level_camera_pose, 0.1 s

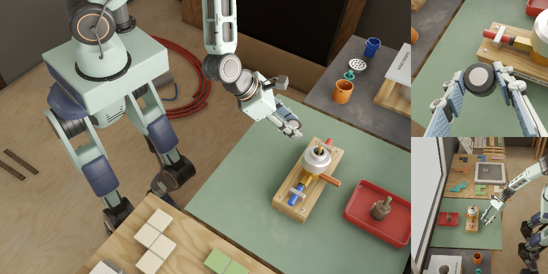R 226 758 654, 68 73 3, 4 0 -100, 46. Base. Camera 851, 0 78 63, 100 0 0
R556689414568573503504500400046 B500500500

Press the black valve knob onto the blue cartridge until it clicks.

R558679408568573495492500400036
